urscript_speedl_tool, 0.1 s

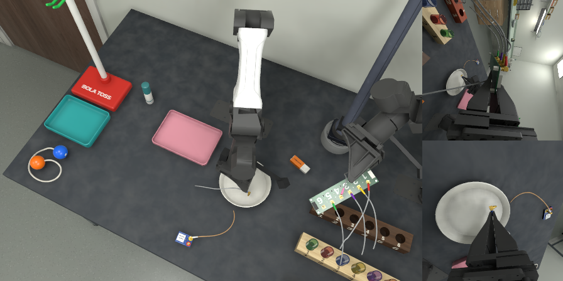R 89 1003 333, -15 95 -27, -42 -30 -86, 3. L 312 786 284, -74 34 -58, -37 -93 -8, 4. Camera 1048, -1 90 44, 100 1 0

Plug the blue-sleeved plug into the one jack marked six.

speedl(in_tool([0.006, 0.072, -0.025, -0.39, 0.00, -0.49]), a=5) # right
rq_move(255) # right
speedl(in_tool([0.002, 0.003, -0.004, 0.00, 0.00, 0.00]), a=5) # left
rq_move(255) # left
